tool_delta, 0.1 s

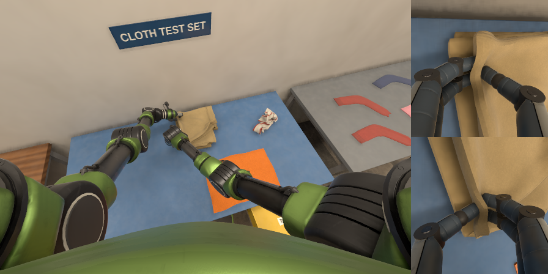R -137 879 443, 37 84 40, 90 -44 8, 1, tips 0 -8 142, 12 10 145, -12 11 146. L -185 881 620, 31 85 43, 93 -37 7, 1, tips 0 8 143, 12 -9 145, -12 -10 145. Base. Head 0 62. Camera 1744, 0 88 47, 100 0 0

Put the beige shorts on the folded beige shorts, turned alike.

R499497498500500500517t500488503i500509501m500507500 L499497498500500500517t500512503i500490502m500491501 B500500500 E500500
